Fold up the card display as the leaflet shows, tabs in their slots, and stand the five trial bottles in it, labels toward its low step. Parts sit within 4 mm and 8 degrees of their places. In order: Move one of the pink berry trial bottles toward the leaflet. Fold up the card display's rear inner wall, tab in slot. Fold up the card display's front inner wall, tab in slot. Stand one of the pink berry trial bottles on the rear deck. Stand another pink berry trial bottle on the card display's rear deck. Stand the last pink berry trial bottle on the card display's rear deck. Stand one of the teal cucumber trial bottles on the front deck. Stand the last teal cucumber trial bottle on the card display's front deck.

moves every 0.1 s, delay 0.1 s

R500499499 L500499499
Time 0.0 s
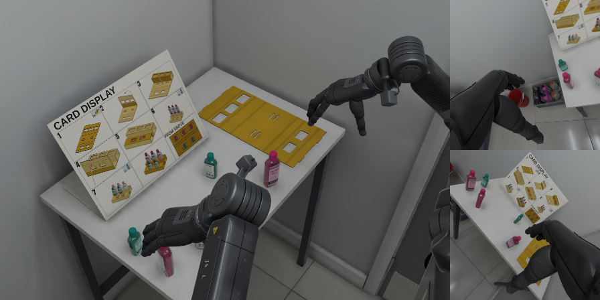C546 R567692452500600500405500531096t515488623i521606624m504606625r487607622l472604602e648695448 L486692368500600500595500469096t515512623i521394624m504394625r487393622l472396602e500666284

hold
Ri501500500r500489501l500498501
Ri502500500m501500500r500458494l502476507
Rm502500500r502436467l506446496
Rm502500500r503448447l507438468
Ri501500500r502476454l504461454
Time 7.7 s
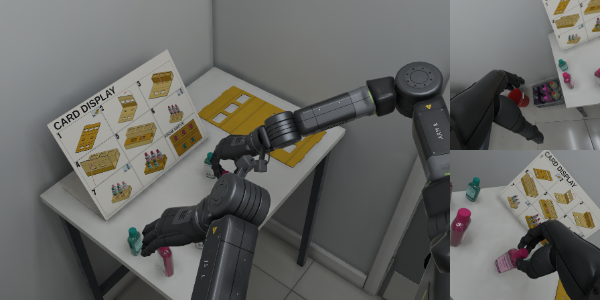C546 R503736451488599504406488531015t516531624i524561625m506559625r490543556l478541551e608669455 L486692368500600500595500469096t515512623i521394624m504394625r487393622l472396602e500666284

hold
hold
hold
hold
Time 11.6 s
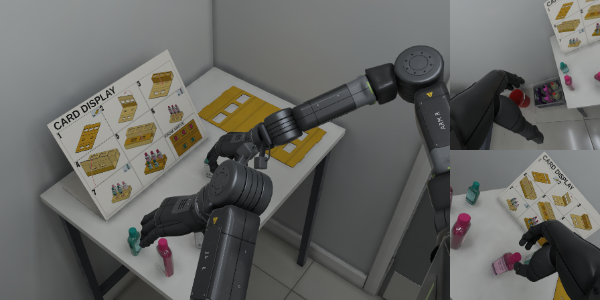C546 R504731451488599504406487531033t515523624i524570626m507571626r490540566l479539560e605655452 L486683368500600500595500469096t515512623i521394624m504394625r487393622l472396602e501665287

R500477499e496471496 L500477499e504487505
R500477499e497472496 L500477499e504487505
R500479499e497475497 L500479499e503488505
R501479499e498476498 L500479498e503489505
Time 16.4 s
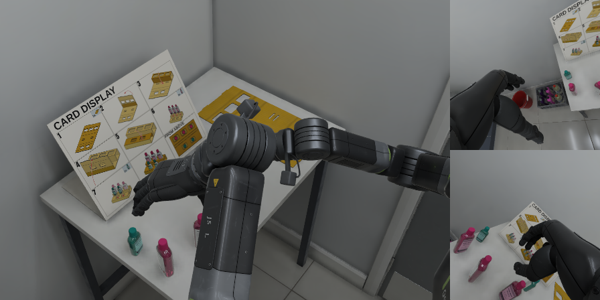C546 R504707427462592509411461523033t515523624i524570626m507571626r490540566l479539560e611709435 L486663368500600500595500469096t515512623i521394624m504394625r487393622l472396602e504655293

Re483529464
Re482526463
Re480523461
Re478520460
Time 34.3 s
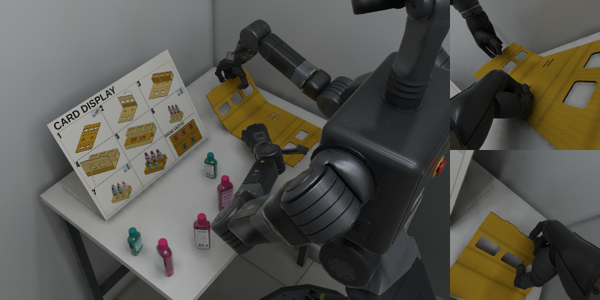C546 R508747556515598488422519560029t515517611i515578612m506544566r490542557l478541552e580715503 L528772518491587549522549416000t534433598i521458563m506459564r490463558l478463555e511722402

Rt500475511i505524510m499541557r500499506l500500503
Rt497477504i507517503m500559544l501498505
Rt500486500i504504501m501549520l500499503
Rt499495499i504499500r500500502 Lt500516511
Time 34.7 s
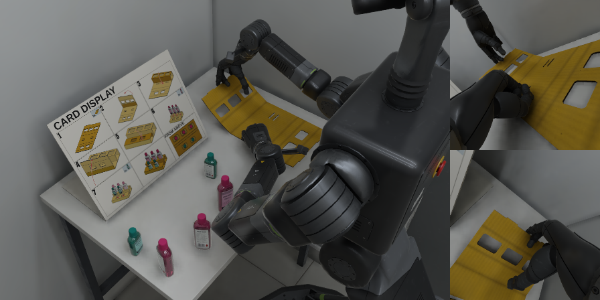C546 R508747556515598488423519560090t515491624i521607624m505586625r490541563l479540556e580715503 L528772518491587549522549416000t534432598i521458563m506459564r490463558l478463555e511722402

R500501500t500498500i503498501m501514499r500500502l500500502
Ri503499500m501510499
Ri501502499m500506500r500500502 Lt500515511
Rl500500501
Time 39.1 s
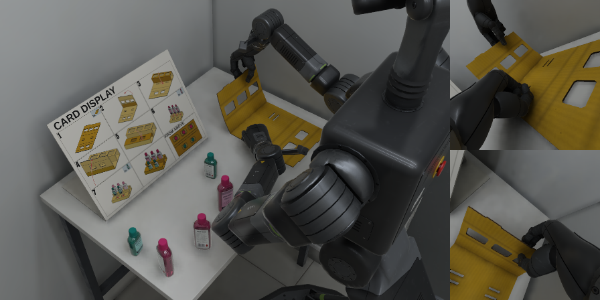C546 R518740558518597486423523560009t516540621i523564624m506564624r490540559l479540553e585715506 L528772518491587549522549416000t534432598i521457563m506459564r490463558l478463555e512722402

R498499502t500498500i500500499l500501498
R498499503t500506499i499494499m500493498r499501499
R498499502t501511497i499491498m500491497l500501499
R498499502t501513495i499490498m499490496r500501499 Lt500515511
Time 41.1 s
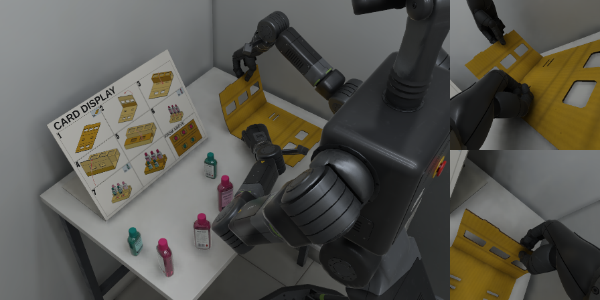C546 R519740558511599492422513561000t517546620i524557624m508557624r490543556l478542551e589718504 L528772518491587549522549416000t534432598i521457563m506459564r490463558l478463555e512722402

R510514492504499505500
R511514491506499507500
R512515490507500509500
R512515490507500510500
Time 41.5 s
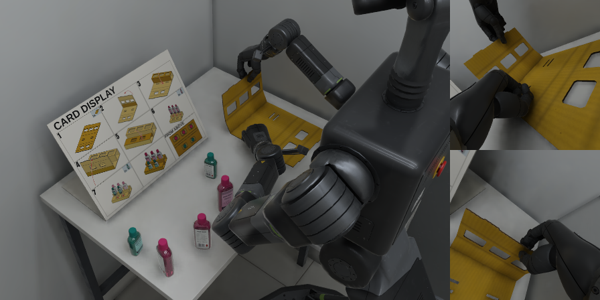C546 R521739556499600501421499561000t517546620i524557624m508557624r490543556l478542551e597723499 L528772518491587549522549416000t534432598i521457563m506459564r490463558l478463555e512722403

R512515490507500510500
R509513492507500510500
R507510494507500509500
R505509496507500509500
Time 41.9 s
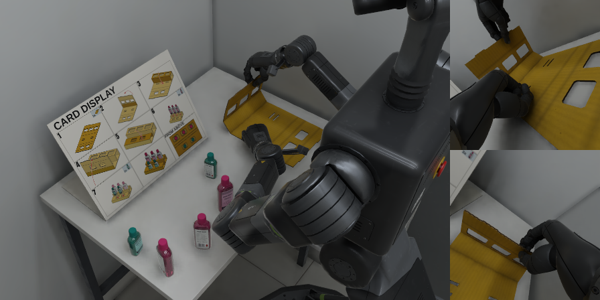C546 R525741553484598513423479560000t517545621i524557624m508557624r490543556l478542551e608730489 L528772518491587549522549416000t534432598i521457563m506459564r490463558l478463555e512722403

R504509497507500509500 Lt500515511
R502511498506500508500
R500513499505500506500
R497516502503500504500
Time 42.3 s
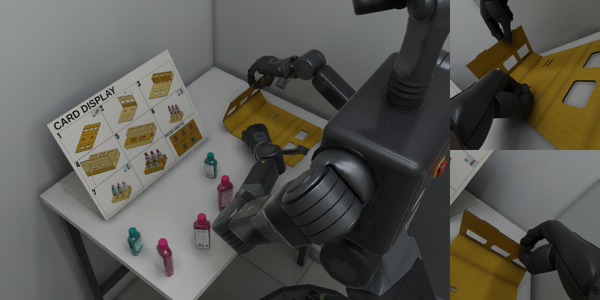C546 R526742552471593523427463557000t517545621i524557624m508557624r490543556l478542551e614732481 L528772518491587549522549416000t534432598i521457563m506459564r490463558l478463555e512722403

R493517505
R488515509
R484512512
R483511513500500500500
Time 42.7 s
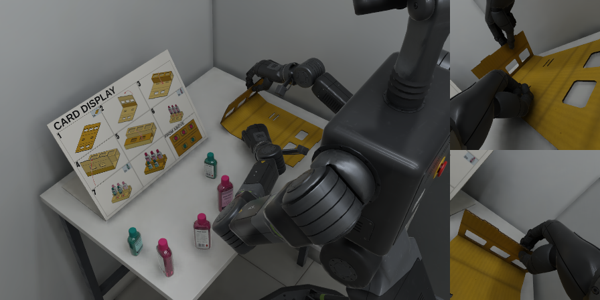C546 R524746554467591526428458556000t517545621i524557624m508557624r490543556l478542551e614733480 L528772518491587549522549416000t534432598i521457563m506459564r490463558l478463555e512722403

R482512514
R478516517
R475521519 Lt500516511
R477526517t502517491i497485494
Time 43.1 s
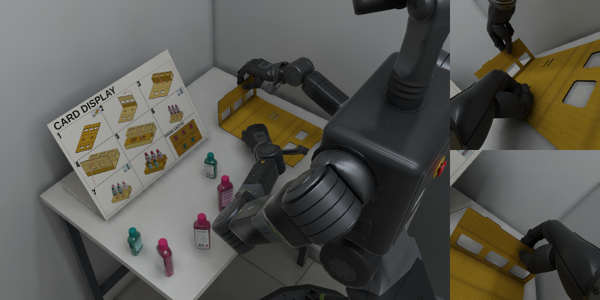C546 R517749560466590526428457555000t517547620i524558625m508558625r490543556l478542551e607731484 L528772518491587549522549416000t534432598i521457563m506459564r490463558l478463555e512722403

R482529513
R490529508
R495527503t501515492m497484491
R498525501
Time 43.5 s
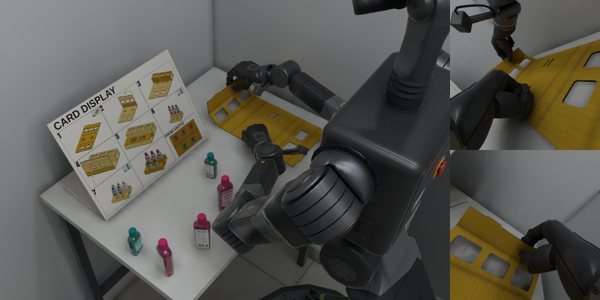C546 R509756565466590527429457555000t517548619i524560625m508559625r490543556l478542551e600729488 L528772518491587549522549416000t534432597i521457563m506459564r490463558l478463555e512722403

R499523500
R502517497
R506511495498500498500t501510496i498488496m498488495 Lt499515512
R510508492t500503499i499497499m499496499
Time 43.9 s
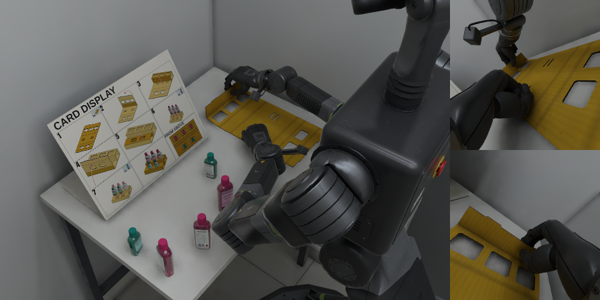C546 R508761566466590527429457555000t517548619i524559625m508559625r490543556l478542551e599729489 L528772518491587549522549416000t534432597i521457563m506459564r490463558l478463555e512722402

R512508490t500499500i500501500m501500500
R511508490t500499500i500501500m500500499
R509508492t500500499i500498499m500497499 Lt499515511
R507508494498499498500t500499500m499496499e504504493
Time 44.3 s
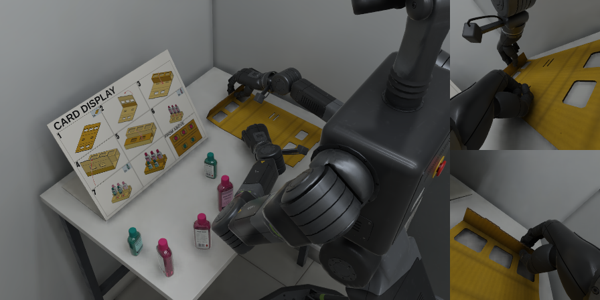C546 R512762564467591526429458556001t517548619i524564626m509564627r490543556l478542551e603730487 L528772518491587549522549416000t534432598i521457563m506459564r490463558l478463555e512722402

R506509494497499497500t500496500i499499498m500498498e502503495
R506508494495500494500t499484504i499505499m499504498r500500503l500500502e500501499
R506506494493500491500t499488504i499500499m498499498l500500503e497498503
R506506495492500490500t499484504i499503499m498502498r500499504l500499504
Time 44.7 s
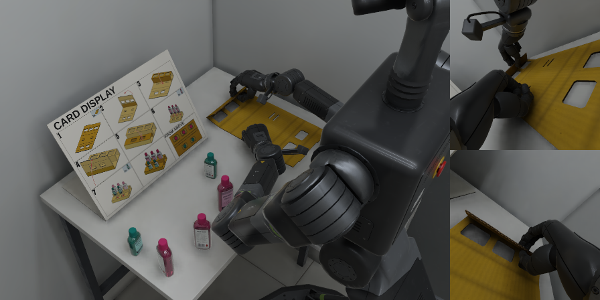C546 R514762562469592524427461557011t516543620i524569626m509569626r490543556l478542551e604731485 L528772518491587549522549416000t534432598i521457563m506459564r490463558l478463555e511722402

R505506495492500490500t499489502m498498498r500498506l500498504
R506507495492500490500t500485502i499505499m498502498r500499504l500499503
R506507496492500491500t500492501i499500499m498496498
R507508495490500488500t500490500i499504499m498499498r500500502l501500502
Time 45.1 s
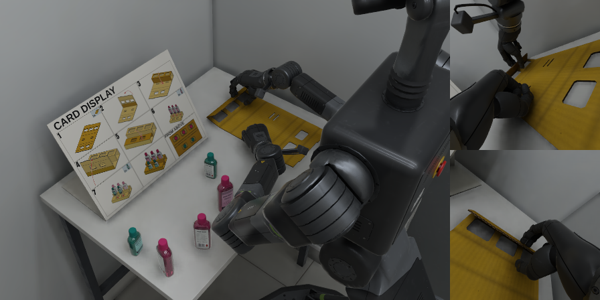C546 R516762560480597516424475559037t515526624i523577625m507578625r490541563l478540556e601730487 L528772518491587549522549416000t534432598i521457563m506459564r490463558l478463555e512722402

R507509496489499486500t500488499i500507499m498502498
R506511497489500486500t500489500i500508500m499501499
R504513498491500488500t500492500i501505500r500499501l500500501
R503513499493500491500m500493500r500499501l500499501
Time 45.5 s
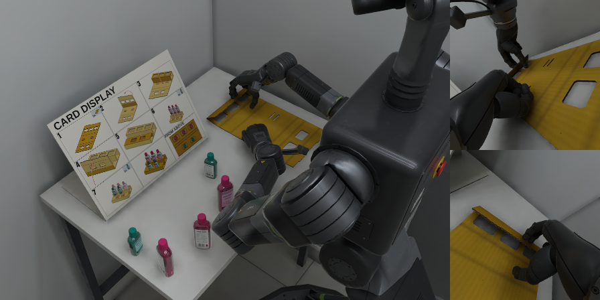C546 R518763558494600504421493561062t515513624i523589624m505590624r490541565l479540558e597727492 L528772518491587549522549416000t534432598i521457563m506459564r490463558l478463555e512722402

R503512499494500493500i501498501m500491500
Ri501498501m500490500 Lt500515511
Ri500497501m500489501l501500501
R502509499m500488501
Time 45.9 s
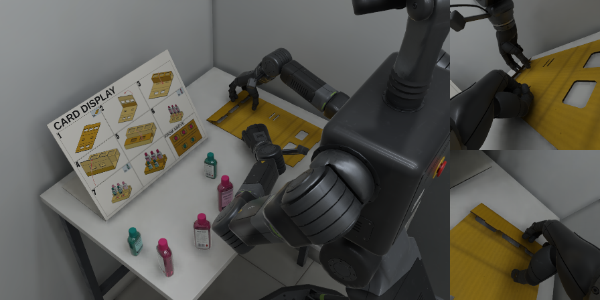C546 R518765558502600499421502561065t515509624i524589625m505590624r490540566l478539559e594726494 L528772518491587549522549416000t534432598i521457563m506459564r490463558l478463555e512722403

Ri500497500m500488500
Ri500497500m500487500
Ri500499500
Rm501490500
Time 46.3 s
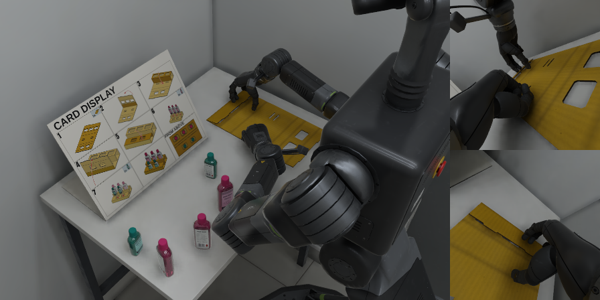C546 R518765558502600499421502561062t515509624i524586625m506585624r490540566l479539560e594725494 L528772518491587549522549416000t534432597i521457563m506459564r490463558l478463555e512722402

hold
Ri500498500m501491500
Lt499514511
hold
Rm500492501
Rm500493501
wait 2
Rm500494500
hold
R502507499
R499501501497500496500m499495500
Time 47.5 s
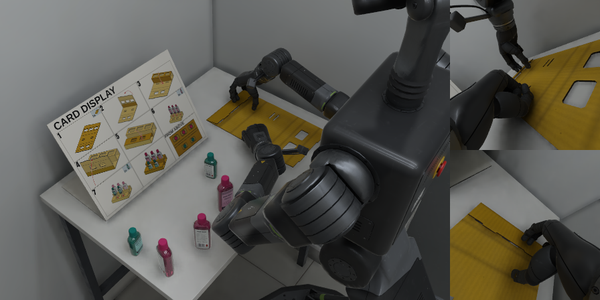C546 R518765558502600499421502561059t515509624i524584625m507583626r490540566l479539560e594725494 L528772518491587549522549416000t534432598i521457563m506459564r490463558l478463555e512722403

R496494503496500495500
R494487505496500496500
R493486506496500496500t500499500i500502500m500499500
R491490508496500496500m500501500
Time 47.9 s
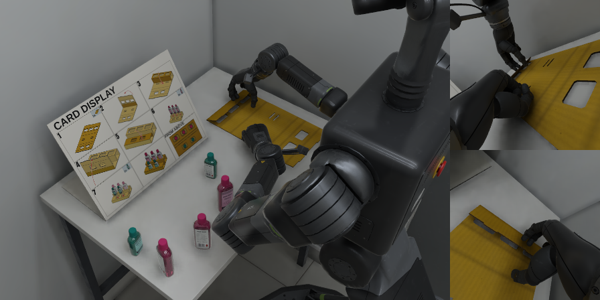C546 R517762559506600496421507561058t515509624i524584625m506581626r490540566l479539560e591723497 L528772518491587549522549416000t534432598i521457563m506459564r490463558l478463555e512722402

R489494510497500496500t500498500i500502500m500503499
R487496511497500496500t500498500i500502500m500505499
R488497510497500496500t500498500m501505500
R492498506m500504500
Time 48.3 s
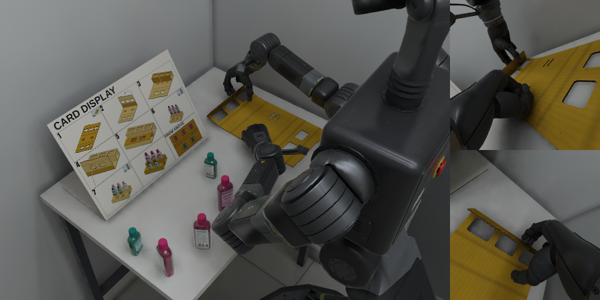C546 R513759562511599491422514561062t515508624i524586625m506583625r490540566l479539560e584718502 L528772518491587549522549416000t534432598i521457563m506459564r490463558l478463555e512722402

hold
hold
Rm500501500
hold
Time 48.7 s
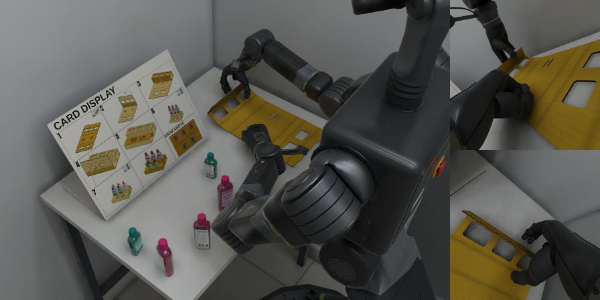C546 R511758563514599490422517560065t515507624i524587625m506587625r490540566l479539560e581715504 L528772518491587549522549416000t534432598i521457563m506459564r490463558l478463555e512722402

R499501502
R499502502
R498502502
R499502502
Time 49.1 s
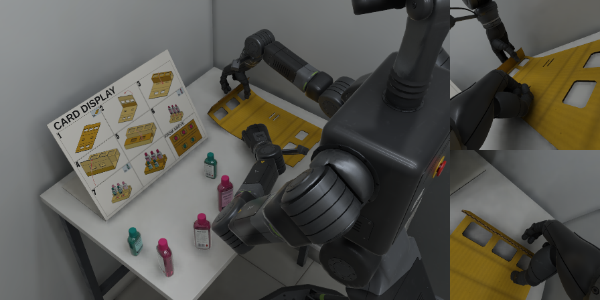C546 R511758564513599490422517560066t515507624i524587625m506587625r490540566l479539560e581715504 L528772518491587549522549416000t534432598i521457563m506459564r490463558l478463555e512722402

hold
hold
Lt500514511
R500501501499500499500
R501503500496500495500
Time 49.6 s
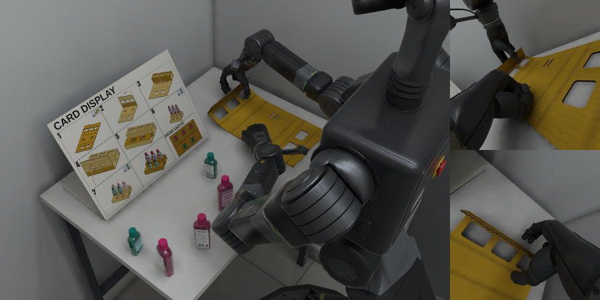C546 R511759564513599490422517560066t515507624i524587625m506587625r490540566l479539560e581715504 L528772518491587549522549416000t534432598i521457563m506459564r490463558l478463555e512722402

R502504498493500492500
R506504495495501493500
R510503493
R510499493499500499500r500500501
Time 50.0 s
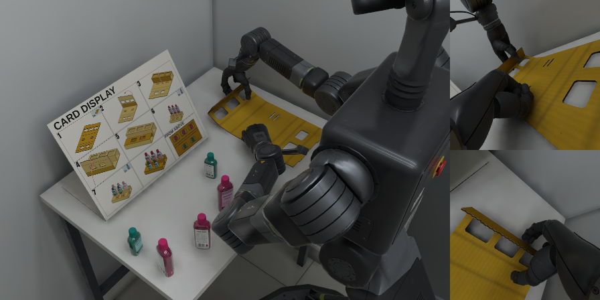C546 R513760562521596484424527560066t515507624i524587625m506587625r490540566l479539560e578712505 L528772518491587549522549416000t534432598i521457563m506459564r490463558l478463555e512722402

R508491495
R510482493
R514475489
R522474483501500501500
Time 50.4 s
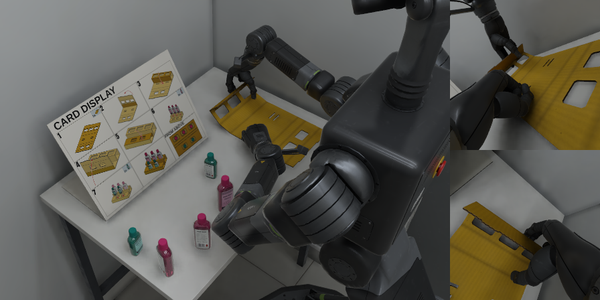C546 R518755559522596483424527559066t515506624i524588625m506587625r490540566l479539560e583715504 L528772518491587549522549416000t534432598i521457563m506459564r490463558l478463555e511722402

R528477479502500502500i500499500
R532486476502500503500
R531496476503500505500i500498500m500498500
R528506478505500507500 Lt499514511
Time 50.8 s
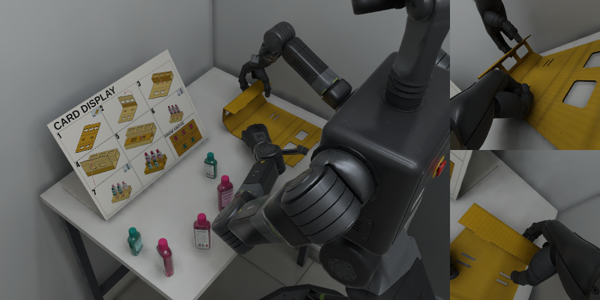C546 R529747550517598487423522560068t515506624i524589625m506589625r490540566l479539560e594722500 L528773518491587549522549416000t534432598i521457563m506459564r490463558l478463555e511722402

R524512481506500508500i500497500m500497500
R519514486506500508500i500496500
R513514490504500506500m500496500
R507511495502500503500m500496501
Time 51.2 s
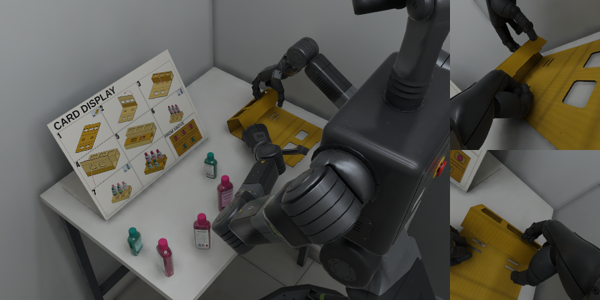C546 R537750544505600496421507561067t515506624i524587625m506589625r490540566l479539560e609729489 L528772518491587549522549416000t534432598i521457563m506459564r490463558l478463555e512722402

hold
R499506501
Ri500501500
Ri500502500
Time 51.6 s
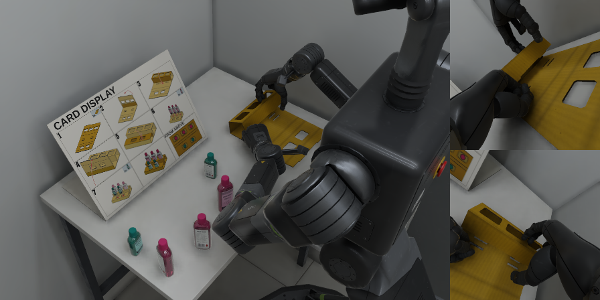C546 R539751543503600498421503562064t515506624i524585625m506586625r490540566l479539560e613731486 L528772518491587549522549416000t534432598i521457563m506459564r490463558l478463555e512722403

hold
R499506501m500500501
R500509500
R501510499
R501511499m500501501
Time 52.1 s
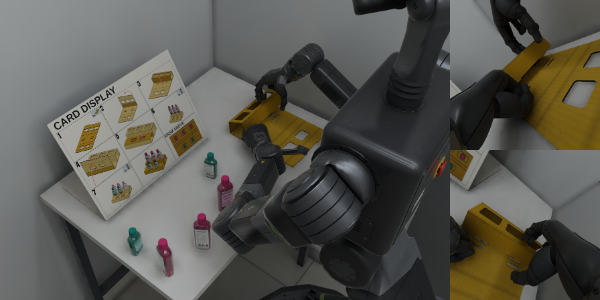C546 R539751543503600498421503562065t515506624i524587625m506586625r490540566l479539560e613731485 L528772518491587549522549416000t534432598i521457563m506459564r490463558l478463555e512722403

R501510499
R501510499
Rm500501501
R500507501
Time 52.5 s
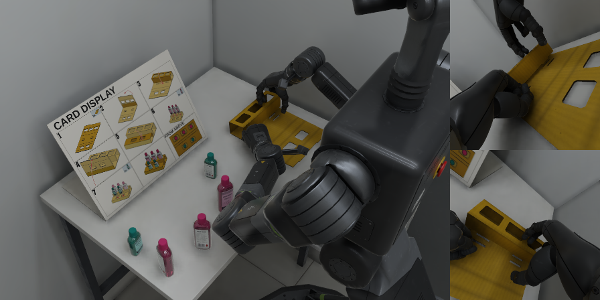C546 R540754542503600498421504562066t515506624i524587625m506587625r490540566l479539560e614731484 L528772518491587549522549416000t534432598i521457563m506459564r490463558l478463555e512722403

R499506501
hold
Rm500501500
R499504501
R500503500
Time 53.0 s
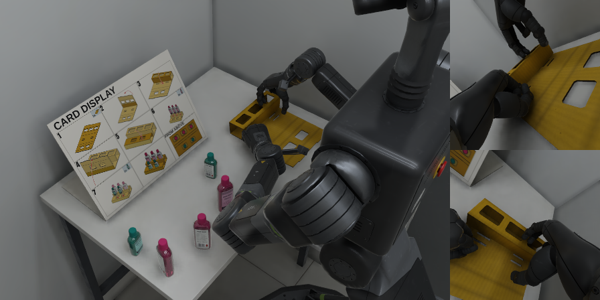C546 R540754542503600498421504562066t515506624i524587625m506587626r490540566l479539560e615731484 L528772518491587549522549416000t534432598i521457563m506459564r490463558l478463555e512722403

R501502499e499502497
hold
hold
hold
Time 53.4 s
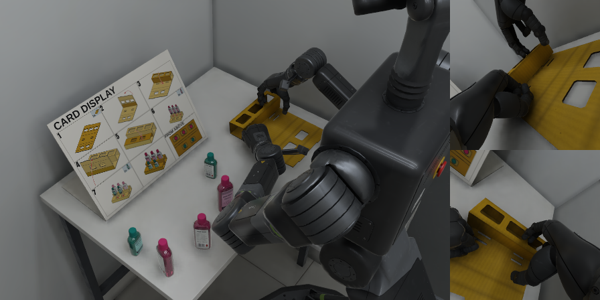C546 R541754541503600498421504562067t515506624i524587625m506590625r490540566l479539560e615732483 L528772518491587549522549416000t534432598i521457563m506459564r490463558l478463555e511722402

R499503501m500497500
R499502501 Lt499515511
Rm500496500
R500504500m500496501
